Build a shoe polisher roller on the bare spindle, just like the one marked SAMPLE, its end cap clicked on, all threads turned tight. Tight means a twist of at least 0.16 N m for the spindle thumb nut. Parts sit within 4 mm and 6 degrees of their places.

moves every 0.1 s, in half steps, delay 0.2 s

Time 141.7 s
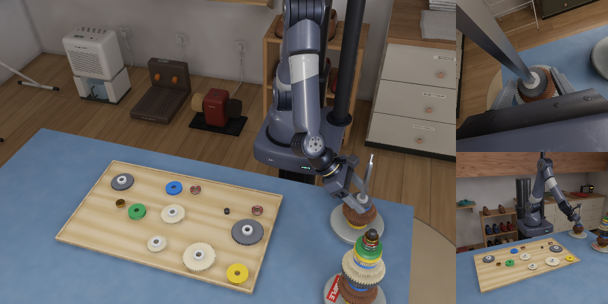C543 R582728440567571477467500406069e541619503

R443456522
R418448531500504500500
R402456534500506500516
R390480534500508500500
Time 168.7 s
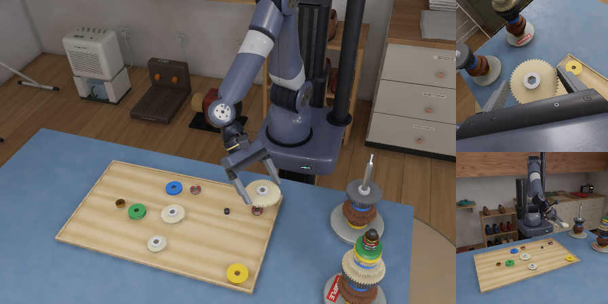C543 R517708435545571445423499436092e527615518

R602434547500488500500
R602434547500488500500
R601434545500488498500
R599434545500488498500
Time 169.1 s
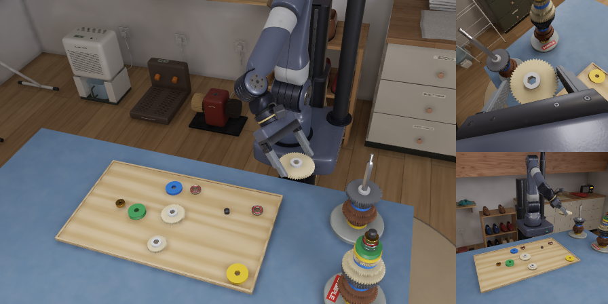C543 R539693444548571449428499430092e542612538

R589440541500490498500
R571452532500492498500
R546470520502494498500
R520488509
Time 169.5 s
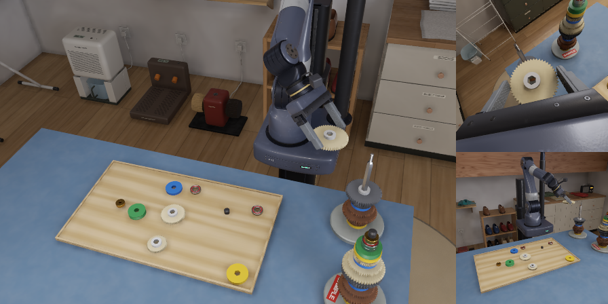C543 R559679454552571453434499425092e547615559

hold
hold
hold
hold
hold
